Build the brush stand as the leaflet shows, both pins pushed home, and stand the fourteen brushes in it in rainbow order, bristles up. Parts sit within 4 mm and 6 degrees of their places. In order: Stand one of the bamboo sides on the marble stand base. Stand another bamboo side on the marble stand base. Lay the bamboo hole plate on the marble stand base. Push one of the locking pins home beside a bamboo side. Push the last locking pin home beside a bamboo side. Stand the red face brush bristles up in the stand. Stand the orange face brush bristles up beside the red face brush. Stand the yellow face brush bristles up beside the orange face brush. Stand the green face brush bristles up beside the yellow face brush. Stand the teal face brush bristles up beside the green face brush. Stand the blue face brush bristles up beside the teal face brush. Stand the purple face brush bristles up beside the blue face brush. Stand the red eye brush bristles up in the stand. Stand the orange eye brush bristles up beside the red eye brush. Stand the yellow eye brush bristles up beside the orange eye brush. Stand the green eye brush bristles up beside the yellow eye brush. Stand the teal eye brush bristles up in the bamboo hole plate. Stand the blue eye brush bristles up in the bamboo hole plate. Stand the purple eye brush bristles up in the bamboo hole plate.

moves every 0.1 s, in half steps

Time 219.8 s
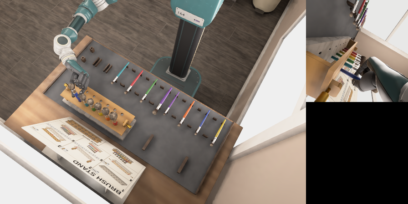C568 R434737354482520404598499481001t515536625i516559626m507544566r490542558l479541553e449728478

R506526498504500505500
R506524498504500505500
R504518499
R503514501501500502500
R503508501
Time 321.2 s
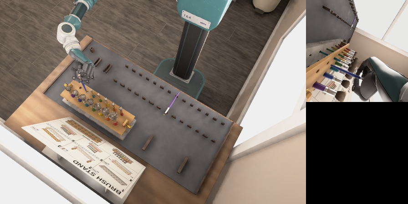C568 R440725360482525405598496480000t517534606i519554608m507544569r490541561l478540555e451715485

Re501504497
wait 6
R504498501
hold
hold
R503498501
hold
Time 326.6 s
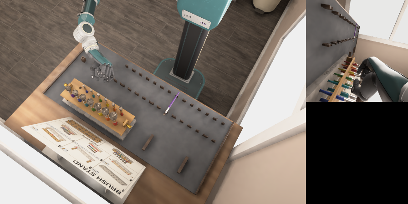C568 R459739369481551416597494475007t517531606i518563608m507544574r491540566l479539560e454712494

R580486486535506484500
R578494482535506484500
R577502478535506484500
R573506473535506484500
R573510471535506484500
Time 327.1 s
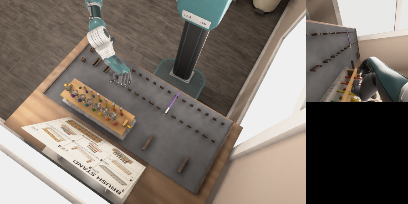C568 R480740364487577438594490467007t517531606i518563608m507544574r491540566l479539560e449712480

R572514469535508486500
R572516469533508487500
R571514467533506485500
R570514470535506484500
R570514470535506486500
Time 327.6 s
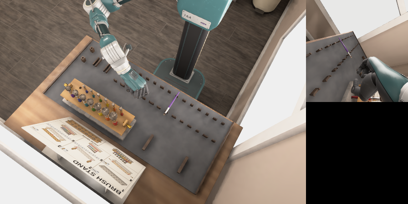C568 R499745356496594466590489458007t517531606i518563608m507544574r491540566l479539560e451720456

R571516467533506487500
R571516467533506485500
R571518467533506485500e528508421
R572518469533506485500
R572518469533506487500
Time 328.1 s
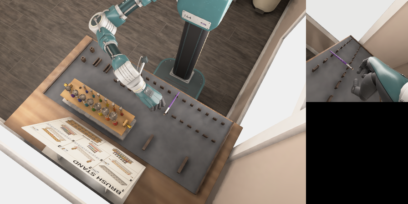C568 R516750349507600494587491451007t517531606i518563608m507544574r491540566l479539560e459723433

R568516471532506487500
R562518473529506486500
R551524483521504489500
R537534496515502493500
R523532505508502497500
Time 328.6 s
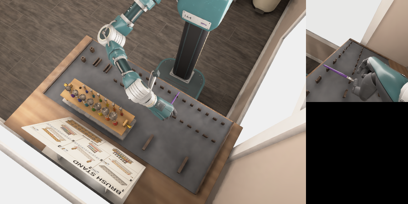C568 R532758345518597519584495446007t517531606i518563608m507544574r491540566l479539560e469726420

R513524506
R508514504
R503506501500500500500
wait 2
R503498501
hold
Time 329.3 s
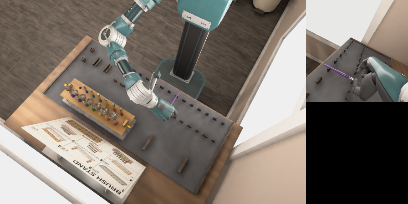C568 R532760345519596519584495445007t517531606i518563608m507544574r491540566l479539560e470728420

hold
R503500503
R511508513
R518518523
R522526526499500498500
R521528525
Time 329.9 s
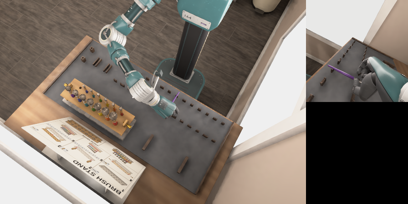C568 R535764349519596519583494445007t517531606i518563608m507544574r491540566l479539560e470731423

R514524516
R506518506
hold
hold
R503500501
Rt500505500i500495500
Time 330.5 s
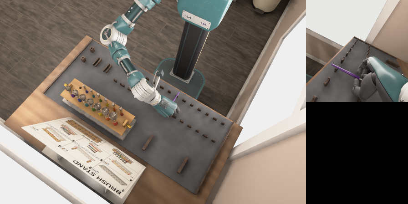C568 R537767351519596519583494445007t517531606i518563608m507544574r491540566l479539560e470733425

hold
Ri500495500
Rt500497500i500495500
Ri501495500
Ri501495500
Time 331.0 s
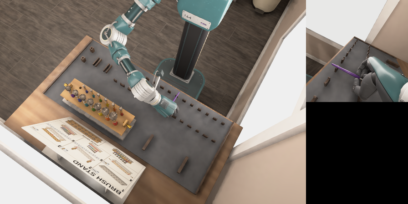C568 R537768351519596519583494445002t517532606i519555608m507544574r491540566l479539560e470733425

Rt501500500i500499499
Rt500503499i500498498m500500498r500500499l500500498
Ri500499499m500500497r500500497
Rm500500497l501500497
Ri500498500m500500497r500500497l501501498
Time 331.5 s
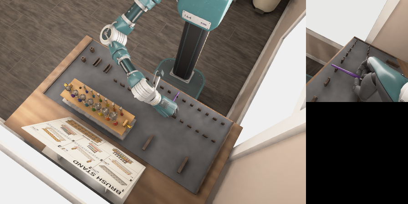C568 R537768351519596519583494445000t517534606i519554608m507544572r491540563l479539557e470733425

Rt500501500i500497499m500500497r499501498l500501498
hold
R502490499t500502500
R501472502
R487456506494500502500
